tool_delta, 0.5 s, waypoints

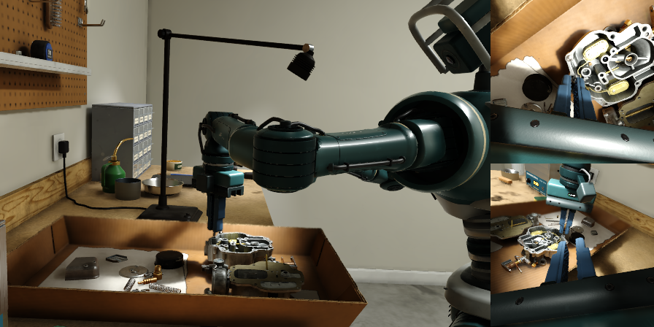R 72 190 1013, -71 21 -67, -69 -42 59, 12. L -48 275 881, 0 100 0, 73 0 -68, 6. Camera 368, 1 16 99, 100 -6 0

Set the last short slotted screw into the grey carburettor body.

R500500500 L499500502500500500498
